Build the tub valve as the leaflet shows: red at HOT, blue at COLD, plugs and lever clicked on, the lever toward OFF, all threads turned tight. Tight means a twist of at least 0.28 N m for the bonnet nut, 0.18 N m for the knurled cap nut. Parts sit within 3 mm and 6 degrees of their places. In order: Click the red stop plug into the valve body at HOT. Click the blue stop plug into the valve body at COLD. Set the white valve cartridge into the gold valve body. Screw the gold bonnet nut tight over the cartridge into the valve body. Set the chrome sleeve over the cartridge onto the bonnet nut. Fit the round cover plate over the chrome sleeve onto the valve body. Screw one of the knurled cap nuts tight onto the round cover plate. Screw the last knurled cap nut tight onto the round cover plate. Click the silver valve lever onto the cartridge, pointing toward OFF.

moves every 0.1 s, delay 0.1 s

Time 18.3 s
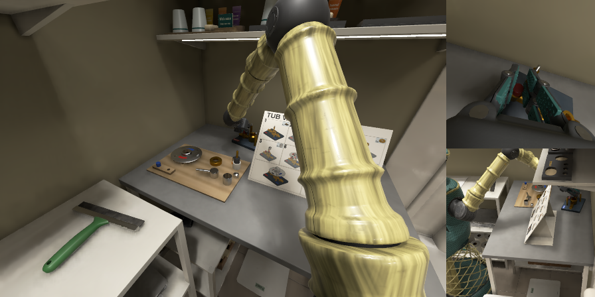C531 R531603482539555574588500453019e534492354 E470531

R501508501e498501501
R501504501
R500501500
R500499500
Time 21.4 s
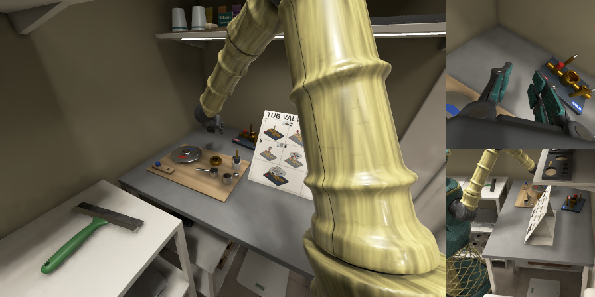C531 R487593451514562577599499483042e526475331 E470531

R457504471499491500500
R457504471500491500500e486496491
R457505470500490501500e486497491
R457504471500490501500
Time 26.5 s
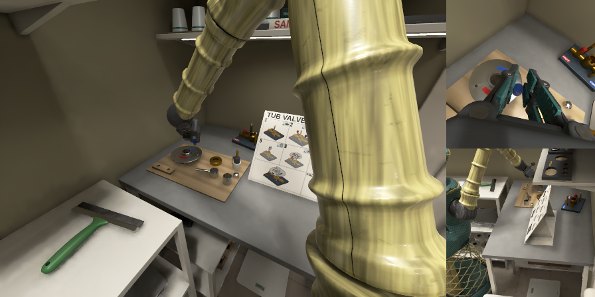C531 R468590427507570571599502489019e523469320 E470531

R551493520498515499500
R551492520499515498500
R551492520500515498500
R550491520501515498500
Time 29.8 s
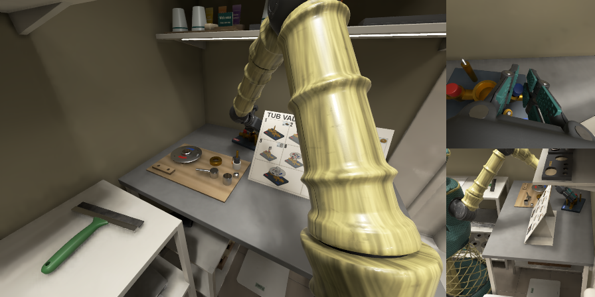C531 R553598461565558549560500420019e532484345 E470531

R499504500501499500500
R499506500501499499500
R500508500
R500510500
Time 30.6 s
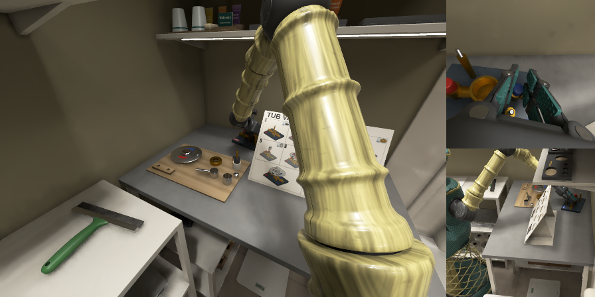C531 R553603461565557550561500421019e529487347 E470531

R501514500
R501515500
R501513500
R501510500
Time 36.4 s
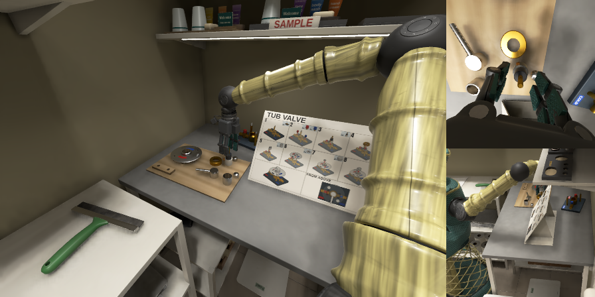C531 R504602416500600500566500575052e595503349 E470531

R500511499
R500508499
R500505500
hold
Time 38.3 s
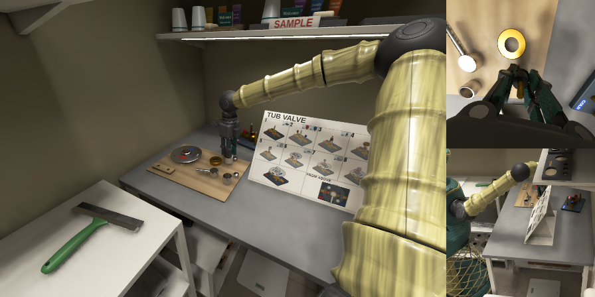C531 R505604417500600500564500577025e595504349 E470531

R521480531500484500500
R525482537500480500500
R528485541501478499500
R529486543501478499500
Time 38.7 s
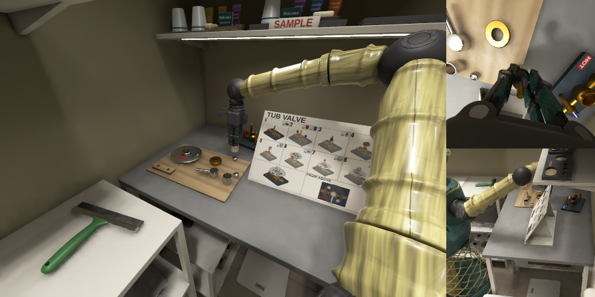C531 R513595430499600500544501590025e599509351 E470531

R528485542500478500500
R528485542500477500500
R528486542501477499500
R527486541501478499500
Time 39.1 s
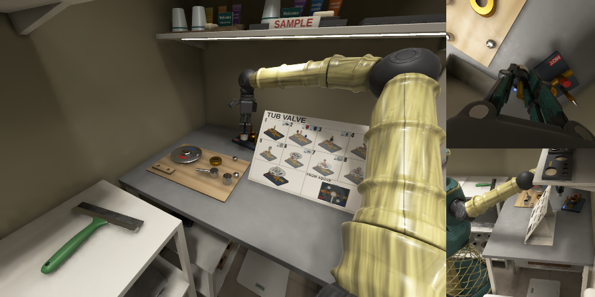C531 R526589449499600499511501599025e600516355 E470531

R526488539501480500500
R522495533501483500500
R516504525501487499500
R509511515501491499500
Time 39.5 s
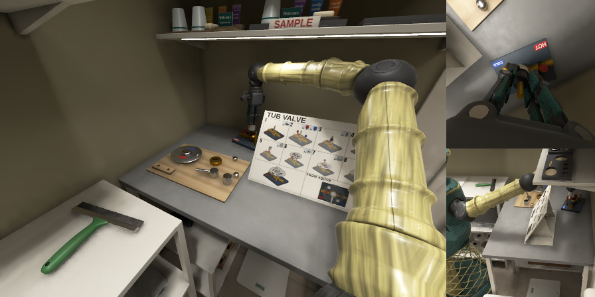C531 R538585466499600499481501598025e597522361 E470531

R503515506e498505504
R501513502501499500500e500502501
R500508500
R499504499
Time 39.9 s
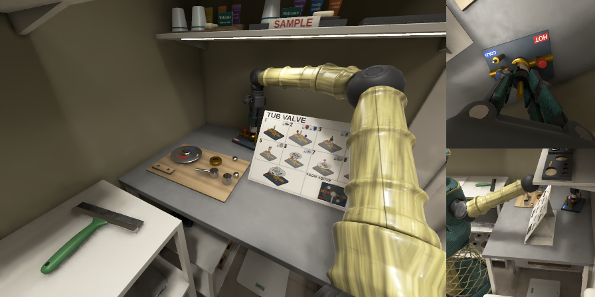C531 R541591471500600500472500596025e595525363 E470531

hold
hold
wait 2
R499500499
R499501499500499500500
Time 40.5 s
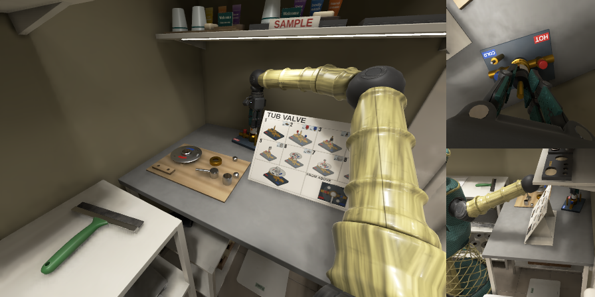C531 R541592471500600500472500596025e595525363 E470531

R500503499
R500505498
R499507498
R499508499
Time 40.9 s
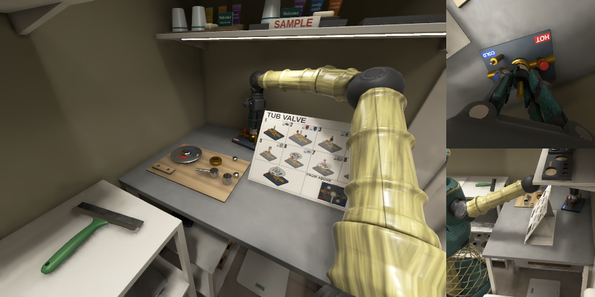C531 R541594470500600500472500596025e596526364 E470531

R499509500
R500509499
R499508499
R499507499
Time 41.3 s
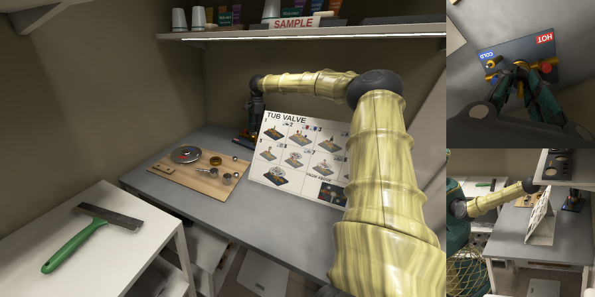C531 R541599470500600500472500596025e596527364 E470531

R499504499
R500502499
hold
hold
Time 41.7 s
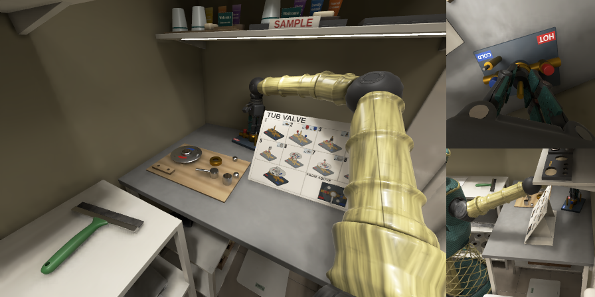C531 R541601470500600500472500596025e597528364 E470531

R499500500500500500513
hold
hold
hold
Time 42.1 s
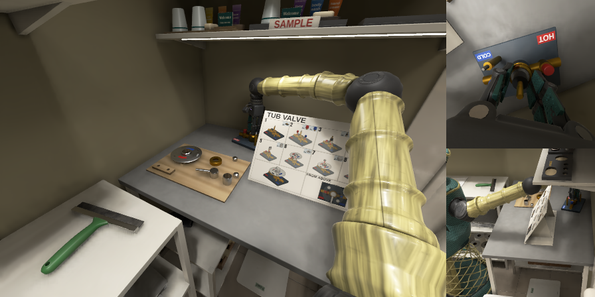C531 R541601470500600500472500596038e597529365 E470531

R500498499
R500494499
R499489499
R499480499
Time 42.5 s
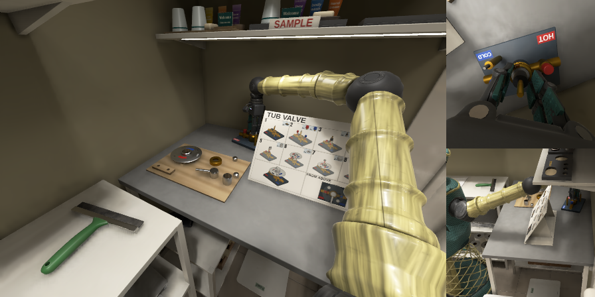C531 R541600470500600500472500596038e597528364 E470531

R499472500
R499464500
R499461498500499500500
R496466495500496500500
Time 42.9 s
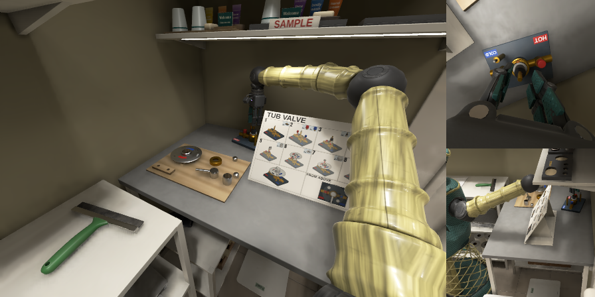C531 R540587470500600500471500596038e596525363 E470531

R491473491500493500500
R483488484500488499500
R477502477500482499500e504494494
R471513471500477500500
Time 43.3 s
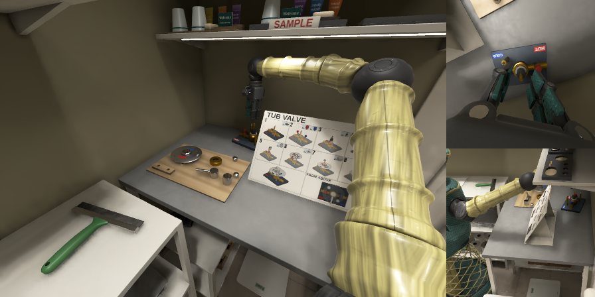C531 R535579465500600501458500591038e596521361 E470531

R467520468499473500540
R466523466499472500540
R466524466500472501540
R466524466500472501500
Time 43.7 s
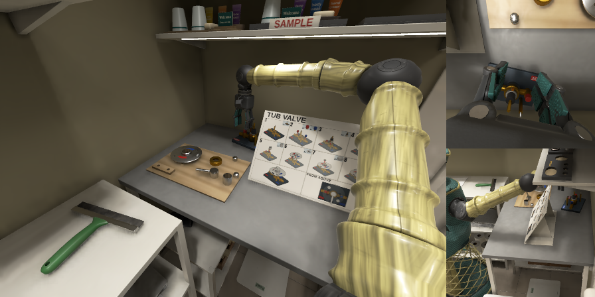C531 R521588451501600500425500566072e599521359 E470531

R465524466499472500500
R465524466499472500500
R466524466499473501500
R467523465499473501500
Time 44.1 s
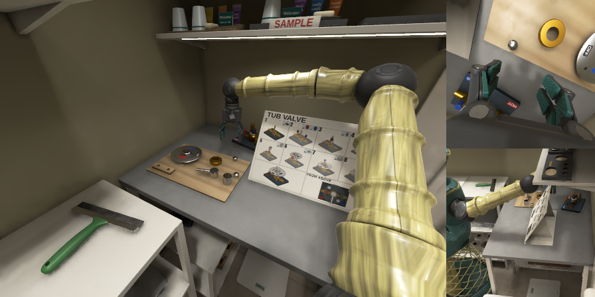C531 R506598436501600501404500529080e599524361 E470531

R466524466500473501500
R469521470500475500500
R475517475499480500500
R482512482499486501500e492500504
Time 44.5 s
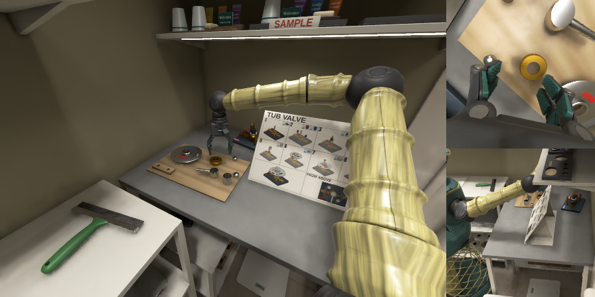C531 R492608422501600501400501490080e595526364 E470531

R489508489500491501500
R495503495
hold
hold
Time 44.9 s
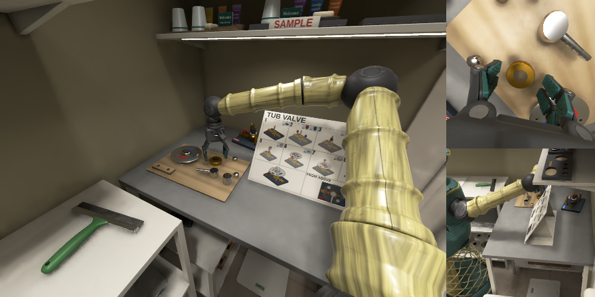C531 R488611418500600501402500479080e593525365 E470531

R500503499
R500507499
R500509500499500500500
R500508500
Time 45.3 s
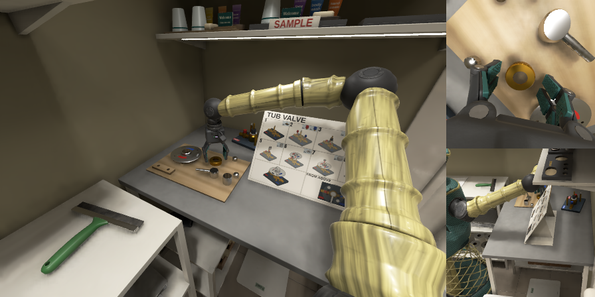C531 R488613418500600500402500479080e593526365 E470531

hold
hold
R499500499500500500460
R499500500500500500460
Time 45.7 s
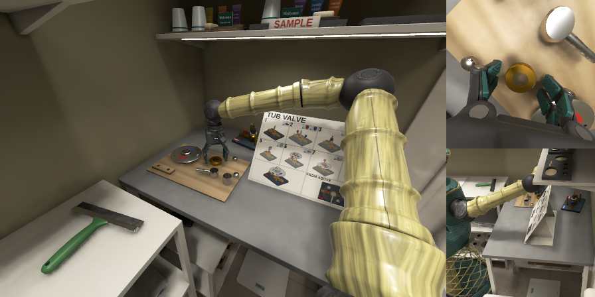C531 R488615418500600499402500479080e593527366 E470531

R500500500500500500460
R500500499500500500460
R500500499500500500490
R500500500500500500490
R500500500500500500490
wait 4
R499496500
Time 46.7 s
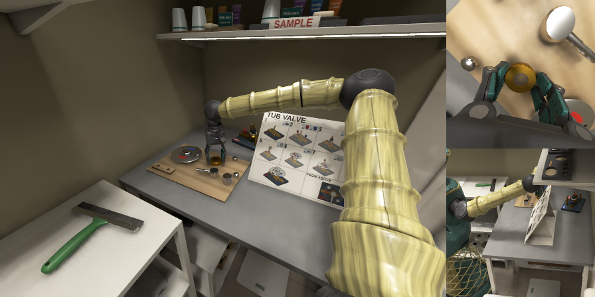C531 R488615418500600499402500479058e593527366 E470531

R500491500
R504484504500499500500
R509479509
R517476517500499500500
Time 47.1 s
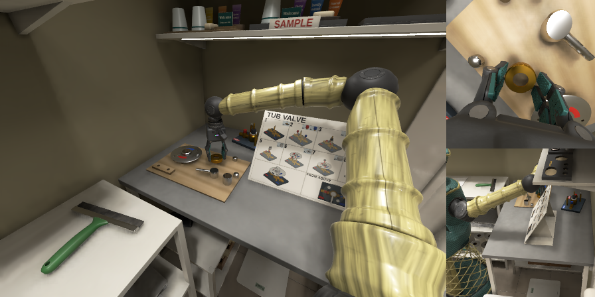C531 R490610420500600499402500478058e593526365 E470531

R523475523500498500500
R528477528500497500500
R531478531501497499500
R533479533501497499500
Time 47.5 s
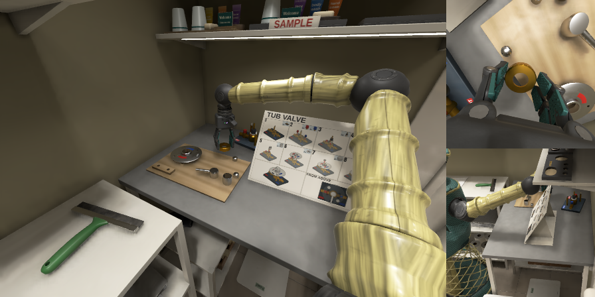C531 R501600431499600499403499475058e598527363 E470531

R533480533500497500500
R533480533500498500500
R533480533500498499500
R533479533501497499500
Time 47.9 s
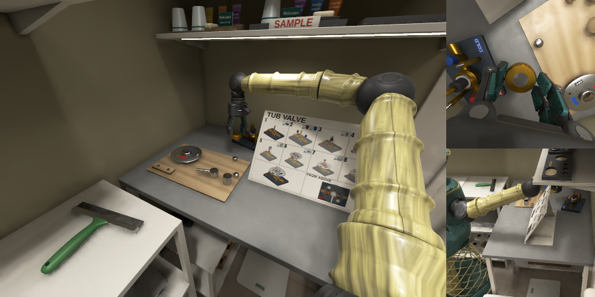C531 R516591445499600499404499471058e602529362 E470531

R533480533501497499500
R533480533501497499500
R532481532501497499500
R528486529500498499500
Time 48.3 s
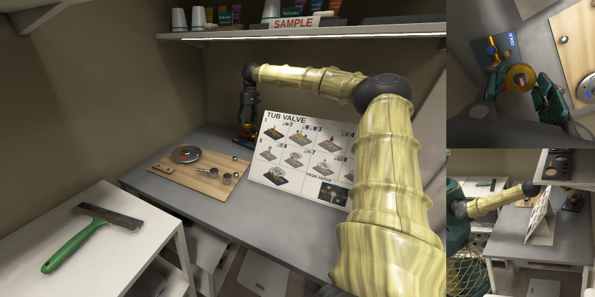C531 R531583460499600499406499467058e601530363 E470531

R523493524500498500500
R516504517
R510512510501499499500
R504518504
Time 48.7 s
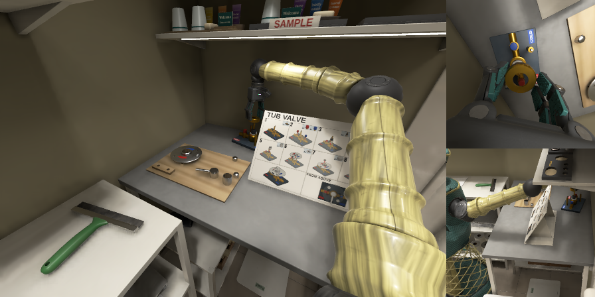C531 R540582470499600498407499464058e598531365 E470531

R500521500
R499520499
R499516499e502503500
R499510499
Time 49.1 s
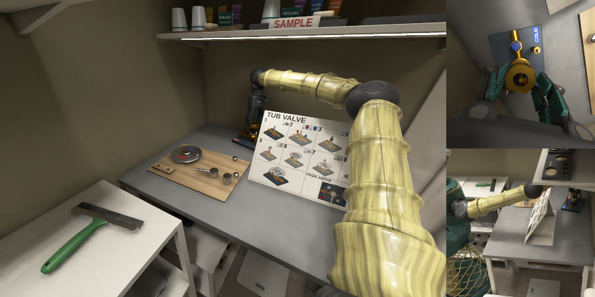C531 R541591470500600499407500464058e599534366 E470531

R499505499
R499502499
hold
hold
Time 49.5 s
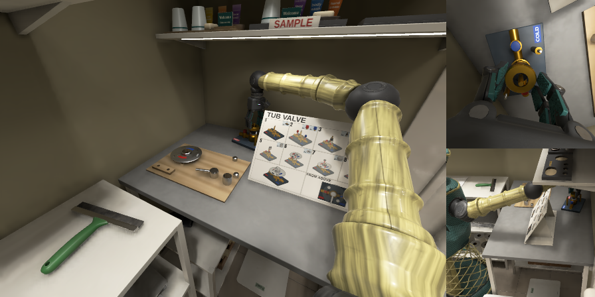C531 R541594470500600499407500464058e600535366 E470531

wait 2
R500500499
R500501499
R500503498
R499505498501500500500
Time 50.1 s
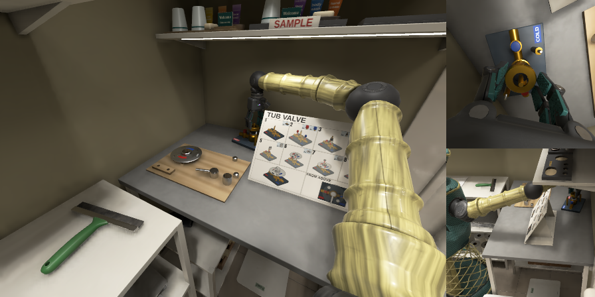C531 R541594470500600499407500464058e600535366 E470531

R499508499
R500509499
R500509499
R499509499
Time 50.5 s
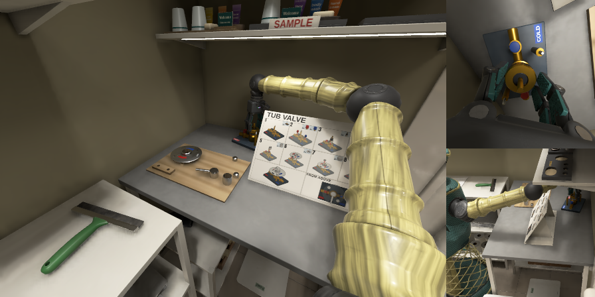C531 R541598470500600500407500464058e601536366 E470531

R499508499
R500507500
R500505500
R500502499
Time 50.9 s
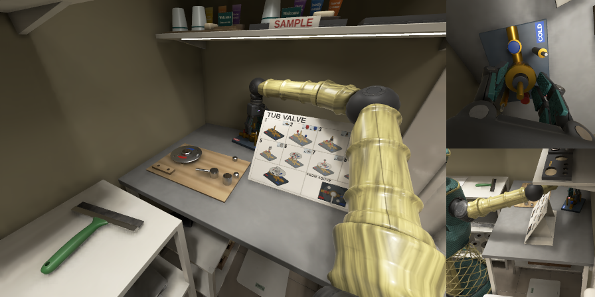C531 R541602470500600500407500464058e602538366 E470531

R499501499
hold
hold
R499500499501522500500
R499499499501543500500
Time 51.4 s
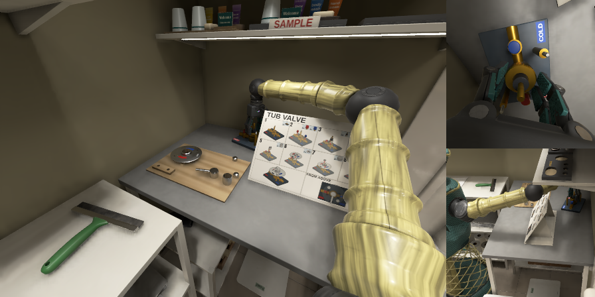C531 R541602470500600500405500468058e601538366 E470531

R499499499501550500500
R499499499501551500500
R499499499500550500500e495489498
R499499499500551500500
